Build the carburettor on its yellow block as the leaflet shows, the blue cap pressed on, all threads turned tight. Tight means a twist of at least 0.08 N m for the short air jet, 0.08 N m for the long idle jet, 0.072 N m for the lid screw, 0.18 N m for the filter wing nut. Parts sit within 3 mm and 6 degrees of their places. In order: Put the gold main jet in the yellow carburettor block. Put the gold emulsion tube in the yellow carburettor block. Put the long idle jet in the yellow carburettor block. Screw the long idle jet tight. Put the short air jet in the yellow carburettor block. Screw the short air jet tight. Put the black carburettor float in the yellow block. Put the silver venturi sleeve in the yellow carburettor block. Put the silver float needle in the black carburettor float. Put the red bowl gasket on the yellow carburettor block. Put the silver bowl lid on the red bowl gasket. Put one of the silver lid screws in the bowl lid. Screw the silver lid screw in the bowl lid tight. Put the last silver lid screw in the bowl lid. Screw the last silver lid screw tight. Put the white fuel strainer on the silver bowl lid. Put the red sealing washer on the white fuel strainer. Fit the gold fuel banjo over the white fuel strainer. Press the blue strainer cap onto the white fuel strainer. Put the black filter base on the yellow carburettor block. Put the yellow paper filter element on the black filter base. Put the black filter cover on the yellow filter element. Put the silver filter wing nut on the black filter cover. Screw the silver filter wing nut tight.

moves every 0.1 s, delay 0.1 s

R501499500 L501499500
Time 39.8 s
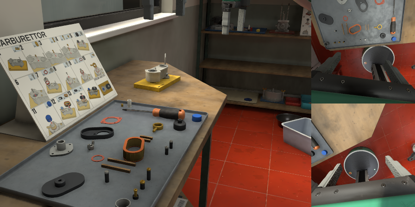C520 R563533540499600499560501580110e636490598 L503511441499600500559500580110e517471350

B501496500
L502499500 B505487500
B509475500
B513463500
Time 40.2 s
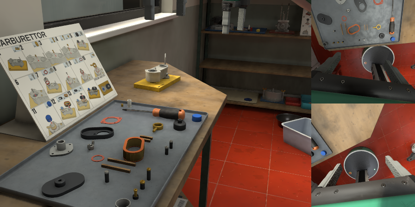C520 R565533545500600500560500580110e638490604 L504512446500600501559499580110e519471356

B517453500
B519446500
B520444499
B520444499
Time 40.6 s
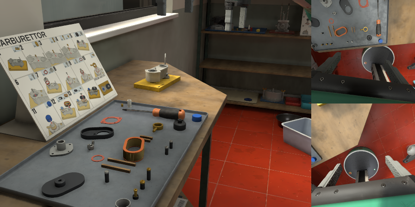C520 R572533569500600499560501580110e645491627 L512511471500600500560500580110e526471379

B519447500
B517453500
B513462500
B509473500
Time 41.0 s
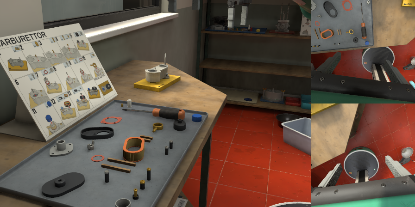C520 R579533591499600499560501580110e651490648 L519511492499600500560500580110e532471400

B505485500
hold
hold
hold
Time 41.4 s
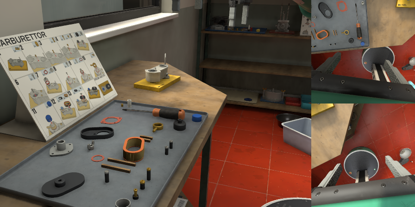C520 R580533594499600499560501580110e653490652 L520511495499600500560500580110e534472404

hold
hold
R502500501
hold
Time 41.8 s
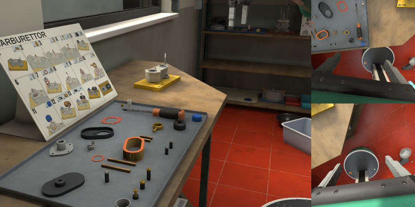C520 R580533594500600499560501580110e653490652 L520511495500600500560500580110e534471404

hold
hold
hold
L488510506500498500460
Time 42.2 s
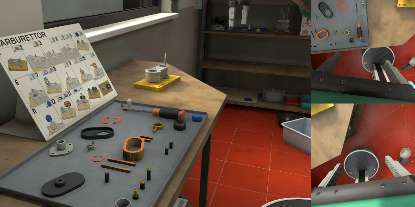C520 R580533593500600499560501580110e653490652 L520511495500600500560500580110e534471404

L474521512500495500460
L466529515500493500460
L464532516500492500460
L464534516500492501460
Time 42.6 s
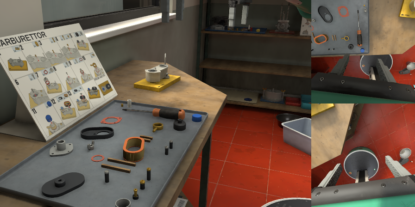C520 R580533594500600499560501580110e653490651 L506523501501600500552500586047e528473410

L464535515500493501469e483511523
L465536515500493501500e483513524
L466538515500492501500e485509525
L468539514500492501500e485514525
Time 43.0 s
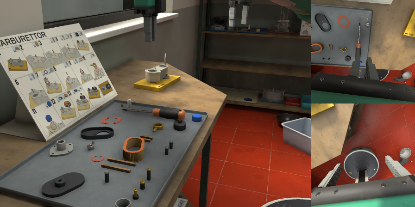C520 R580533593500600500560501580110e653490651 L492537507500600499543500590016e523476418

L470540513501492501500e484522524
L471543513501492501500e486521523
L472544512500493501500e487517527
L476544511500493500500e489515527
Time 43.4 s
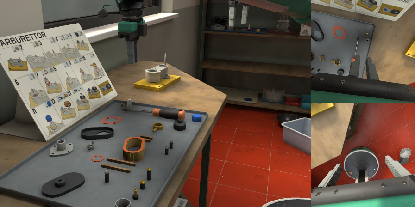C520 R580533593500600500560501580110e653490651 L476559514500600499531500595016e516485431

L480543509501493501500
L485537507501494501500
L490527504500496501500
L495515502500498501500
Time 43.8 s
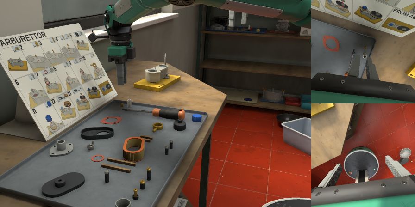C520 R580533594500600500560501580110e653490651 L469575517501600500523500597016e512492439

L499506500
L501502500
hold
hold
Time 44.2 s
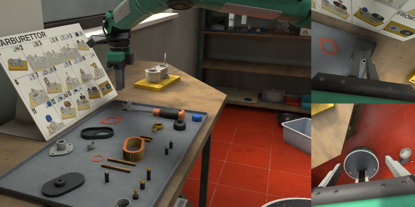C520 R580533594500600499560501580110e653490652 L468577517500600500522500598016e512493439

L502499500
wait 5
L502498500
hold
hold
hold
L502508501
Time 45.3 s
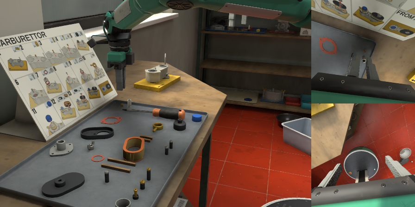C520 R580533594500600499560501580110e653490652 L469577517500600500522500598016e512493439

L502519503500499500500
L502525504e497509512
L502525504
L501519502
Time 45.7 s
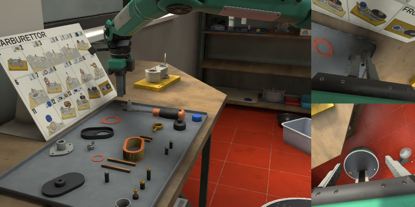C520 R580533594500600499560501580110e653490651 L469586518500600500521500598016e511497443

L501513500
L502506500
hold
L501499500
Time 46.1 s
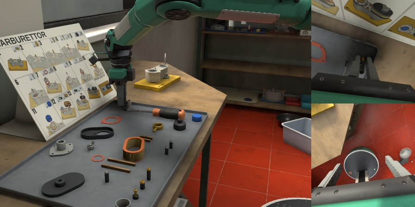C520 R580533593500600499560501580110e653490651 L469591519500600500521500598016e511499444

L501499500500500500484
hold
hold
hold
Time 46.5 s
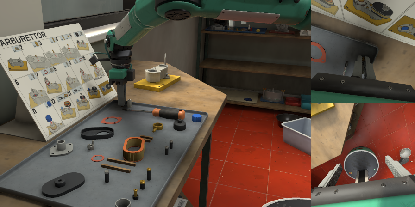C520 R580533594500600499560501580110e653490651 L469592519500600500521500598006e511499444

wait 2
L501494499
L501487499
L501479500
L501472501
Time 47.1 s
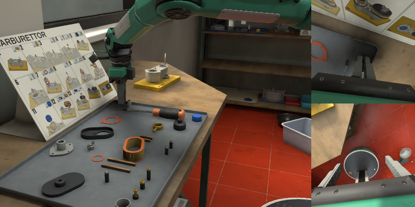C520 R580533594500600499560501580110e653490652 L469589518500600500521500598007e511498443

L502465503500502500500e502485500
L504460508500503500500e502483503
L508458518500504500500e501483511
L511461528500505500500e500484520
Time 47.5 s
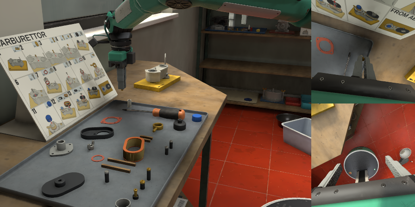C520 R580533593500600499560501580110e653490652 L470573521500600500524500597006e512489442

L515468537500505500500e499487529
L517477542500504500500e499490535
L518485545500504500500e499494540
L518489547500504500500e500497542
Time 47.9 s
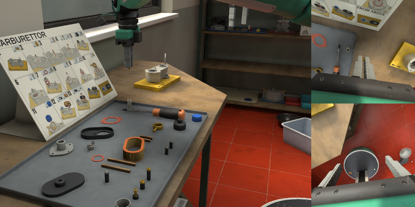C520 R580533594500600499560501580110e653490651 L476560538500600500531500595006e512484456

L519494547500504500500e501501544
L519497547500505500500e503503545
L519498548500505501500e506502546
L519498548501504501500e507504546
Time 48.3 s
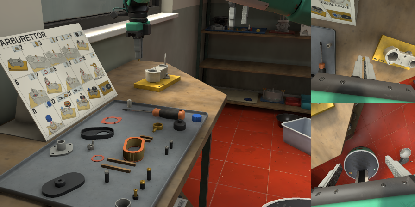C520 R580533594500600499560501580110e653490651 L484558559500600499538500593006e514484475

L519499547501504500500e509507546
L518500547500505500500e512510548
L518504546500505501500e514512547
L517510541501504501500e514513543
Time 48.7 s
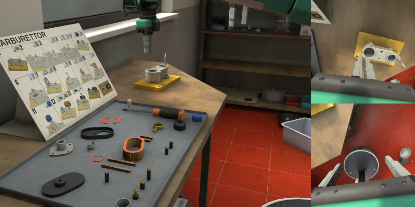C520 R580533594500600499560501580110e653490651 L492559580500600499544500590006e518487495

L512515527501503500500
L506518512
L501514503
L501507500
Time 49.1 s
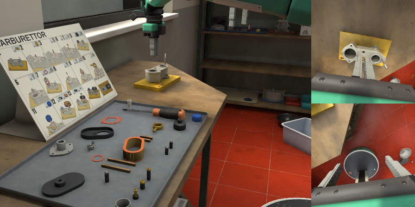C520 R580533594499600499560501580110e653490652 L496566591500600500547500588006e521492503

L501502499
L501501499
hold
L500500498
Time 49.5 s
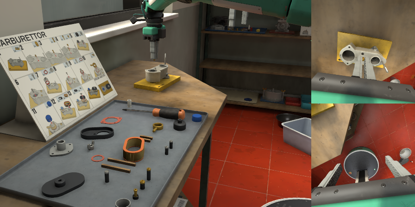C520 R580533594499600499560501580110e653490652 L496567591500600500547500588006e521493503

hold
hold
L501499499
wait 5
L501499498
hold
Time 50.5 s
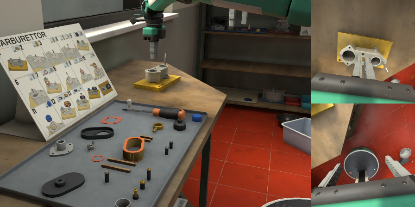C520 R580533594499600499560501580110e653490652 L496568591500600500547500588006e521493502

hold
hold
L501505499500500501500
L501511499
L502512498501501501500
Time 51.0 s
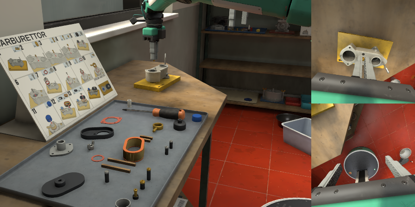C520 R580533594499600499560501580110e653490652 L496569591500600500547500588006e521493502

L502509498
L501505499
L500502499
hold
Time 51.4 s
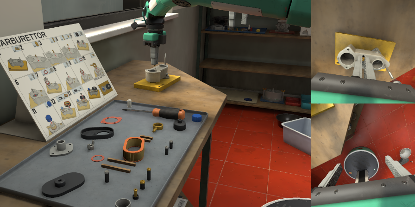C520 R580533594499600499560501580110e653490652 L497573591499600501548500588006e520496502

L501500499
hold
hold
hold
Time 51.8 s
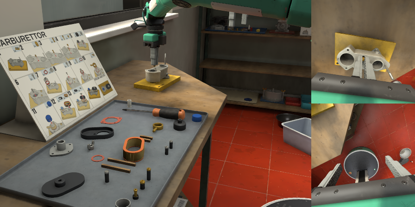C520 R580533594499600499560501580110e653490652 L497574591499600501548500588006e520496502

L501500499
L501502499
L501503499
L501503499
L501503499
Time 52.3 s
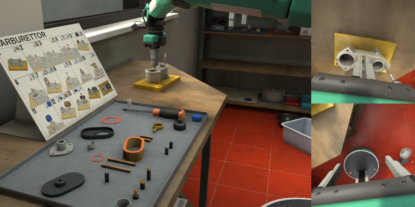C520 R580533594499600499560501580110e653490652 L497575591499600501548500588006e520496502

L501503499
L500502499
hold
L501500499
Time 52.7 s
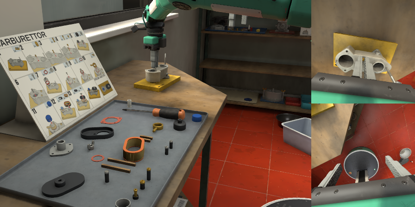C520 R580533594499600499560501580110e653490652 L497576591499600501548500588006e520497502

hold
L500499499500500500510
L500499498500500500507
hold
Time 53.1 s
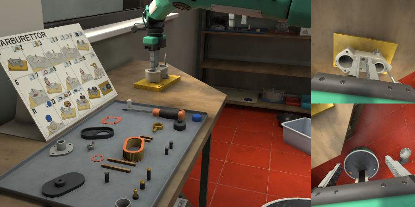C520 R580533594499600499560501580110e653490652 L497577591499600501548500588013e520497502

L501499499
hold
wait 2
L501485499e502493503
L501470499e502486501
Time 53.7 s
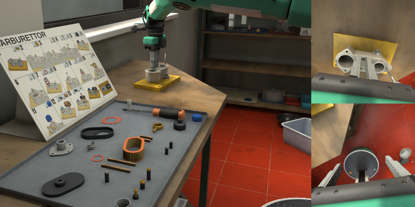C520 R580533594499600499560501580110e653490652 L497577591499600501548500588013e520497502

L501464499e502485500
L501467496500499500500e502484498
L500470484500497500500
L499476470500494500503
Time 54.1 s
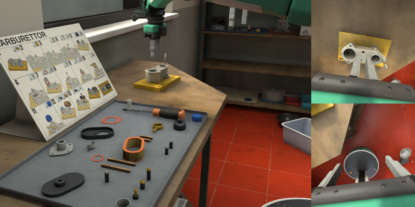C520 R580533594499600499560501580110e653490651 L497563590499600501547500588013e521489501

L498485457500493499500
L498493448500492499500
L498498445500492500500e490489451
L499500445499492500500
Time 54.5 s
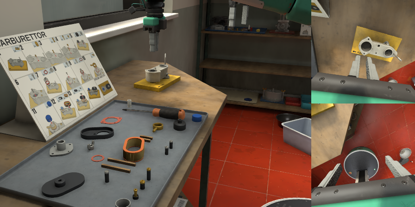C520 R580533594499600499560501580110e653490652 L496556570499600501537499593016e515481477

L499500445499492499500
L499501445500492499500
L499502445500492499500e500498451
L499502445499492500500
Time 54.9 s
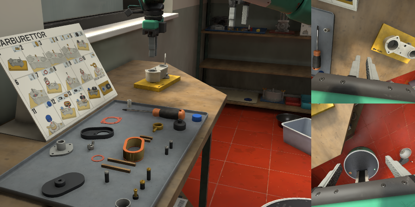C520 R580533594499600499560501580110e653490652 L495557546499600501525499597016e513479454

L499503445499492500500
L499505446500492499500
L499506446500492499500
L499506446499493500500e510518451
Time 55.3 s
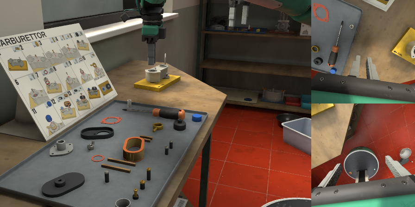C520 R580533594499600499560501580110e653490652 L494559522500600501513499599016e516482430

L499505447499493500500
L499505447499492500500
L500505447499492500500
L500506447500492500500
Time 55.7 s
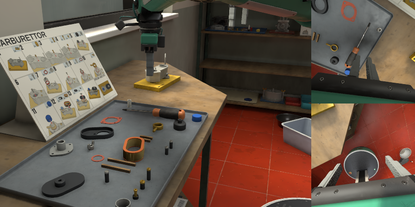C520 R580533593500600499560501580110e653490652 L493562498499600500501500600016e524491408

L499506447500492500500e524524458
L499505447499492500500e525525462
L499505447499492500500
L499505447500492500500
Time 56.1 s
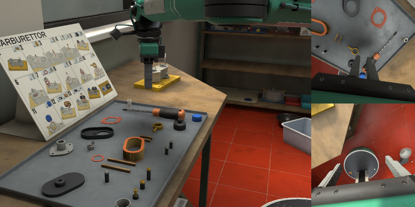C520 R580533593500600499560501580110e653490652 L492565475499600500489499599016e537502389

L500505447500492500500
L500505447499492500500
L499506448499492500500
L499506448499493499500e530521480
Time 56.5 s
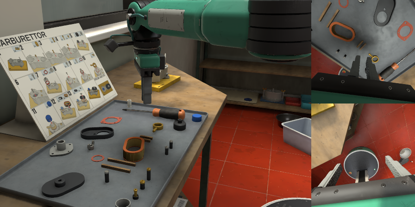C520 R580533593500600499560501580110e653490652 L491567451499600501477499597016e552511376

L499505447499493500500
L499505447500492500500
L500505447500492500500
L500505447499492500500e525515490
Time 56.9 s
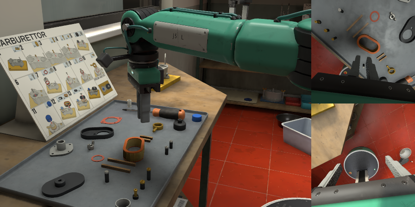C520 R580533593500600499560501580110e653491652 L490570430500600501467499594016e562518370

L499505447499492500500e523515492
L499506448500492500500e521511493
L499509449499492500500e518507494
L499511453499493500500e514506496
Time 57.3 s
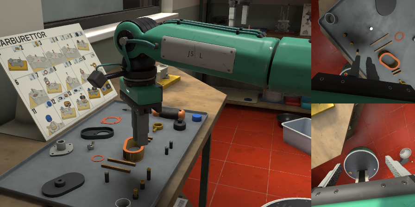C520 R580533593500600499560501580110e653491652 L489574404500600501454499589016e576525365

L500515466500495500500
L501517480500496501500
L500512492499498501500
L501506498
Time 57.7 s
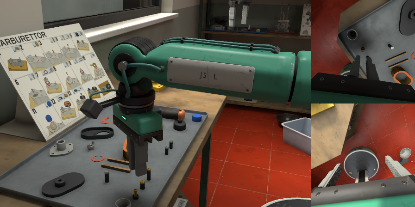C520 R580533593500600499560501580110e653491652 L489580391500600501448499585016e579527365

L501502500
L501500501
L501499501
hold
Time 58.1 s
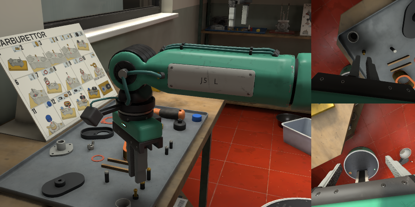C520 R580533593500600499560501580110e653491652 L489582390500600500448500585016e579526365

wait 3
L502498501
hold
hold
L501499501
hold
L501500500
L499507499
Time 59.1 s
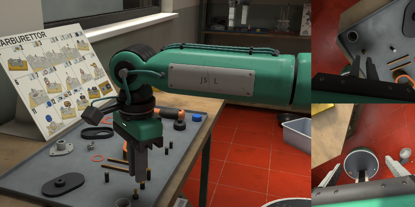C520 R580533593500600499560501580110e653491652 L489582391500600500448500585016e579526364

L497514498
L498515499500499500500
L500512500
L501506500e499503501
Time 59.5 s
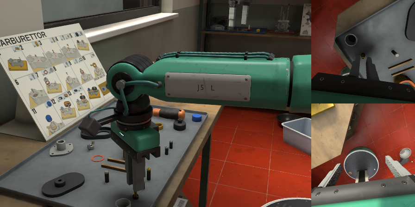C520 R580533593500600499560501580110e653491652 L488588390500600500447500585016e577526365

L501501500
hold
hold
L501499500500500500484
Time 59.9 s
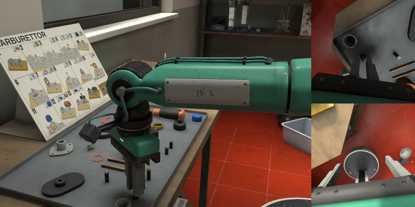C520 R580533593500600499560501580110e653491652 L487589390500600500447500585016e577527365

hold
hold
hold
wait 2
L502493500
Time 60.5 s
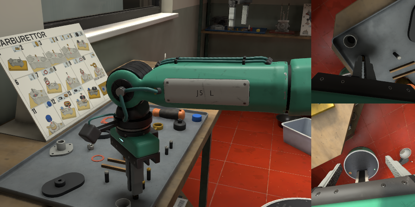C520 R580533593500600499560501580110e653491652 L487590390500600500447500585006e577527365

L502487500
L501480500
L501473503500501500500
L501471515500503500500e496498501
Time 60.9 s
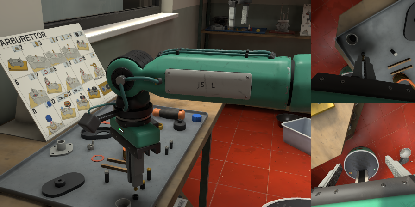C520 R580533593500600499560501580110e653491652 L488582391500600500447500585006e578526365

L502474529500506500500e491499503
L503482542500507500500
L503489550500507500500
L503492554500508500500
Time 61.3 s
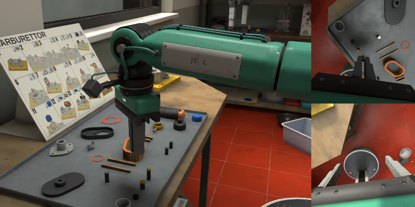C520 R580533594500600500560501580110e653491652 L488574408500600500456500590006e572523366

L504494554501508500500e476489509
L504495553501508500500e474489511
L503494553501508500500e471485513
L503493554500508500500e468482516
